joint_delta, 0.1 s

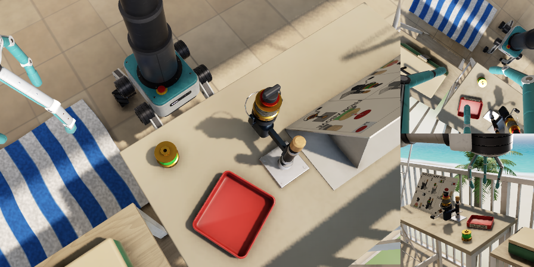R joints 73 78 -61 128 95 -102 -43, 428 -382 352, -1 0 -100, -4 100 0, 106, tips 0 -58 200, 52 30 200, -52 30 200. Torso joints 499. Camera 761 -292 796, -32 19 -93, 60 80 -4

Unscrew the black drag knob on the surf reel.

R518397475494481486579480t500511500i490495500m510495500
